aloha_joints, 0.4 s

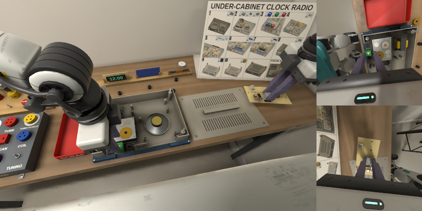R joints 108 85 -109 103 -89 89 -58, 388 -475 75, 0 0 -100, -97 24 0, 21. L joints 121 25 -117 130 -75 63 6, 300 87 81, 0 0 -100, 100 3 0, 33. Torso joints 326. Base. Head -10 55. Camera 141 -12 464, 56 -10 -82, -17 -99 0
[2.109, 0.441, -2.048, 2.269, -1.315, 1.102, 0.103, 0.26, 1.885, 1.482, -1.898, 1.805, -1.552, 1.550, -1.009, 0.16, 0.326, 0.000, 0.000, 0.000, -0.173, 0.961]

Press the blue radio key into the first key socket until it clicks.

[2.137, 0.568, -2.033, 2.083, -1.206, 1.242, -0.204, 0.34, 1.966, 1.322, -1.965, 1.960, -1.488, 1.522, -0.798, 0.00, 0.326, 0.000, 0.000, 0.000, -0.173, 0.961]
